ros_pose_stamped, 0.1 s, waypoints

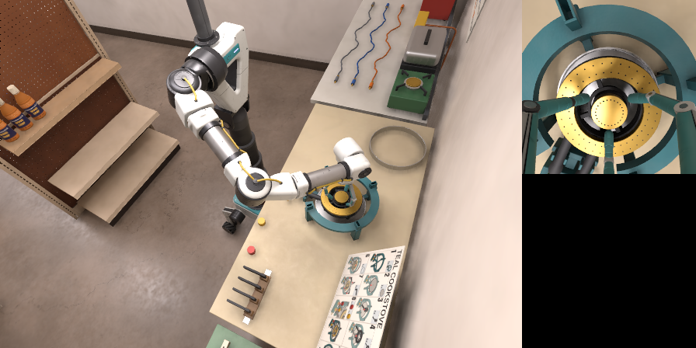R 531 -45 100, 2 -2 -100, 0 -100 2, 68, tips 0 -40 199, 35 20 199, -35 20 199. Base. Camera 724 -667 1222, -41 41 -82, 83 54 -14
pose: {position: {x: 0.5306, y: -0.0453, z: 0.0999}, orientation: {x: 1.000, y: 0.001, z: 0.008, w: 0.012}}
gripper: {position: 0.0681}
thumb: {thumb_x: 0.0000, thumb_y: -0.0404, thumb_z: 0.1994}
index: {index_x: 0.0345, index_y: 0.0201, index_z: 0.1990}
middle: {middle_x: -0.0355, middle_y: 0.0204, middle_z: 0.1994}
base: {forward: 0.0000, left: 0.0000, turn_left: 0.000}

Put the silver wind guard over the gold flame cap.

pose: {position: {x: 0.5304, y: -0.0431, z: 0.1204}, orientation: {x: 1.000, y: 0.000, z: 0.008, w: 0.010}}
gripper: {position: 0.0616}
thumb: {thumb_x: 0.0000, thumb_y: -0.0351, thumb_z: 0.1994}
index: {index_x: 0.0303, index_y: 0.0175, index_z: 0.1990}
middle: {middle_x: -0.0310, middle_y: 0.0179, middle_z: 0.1994}
base: {forward: -0.0001, left: 0.0005, turn_left: 0.000}
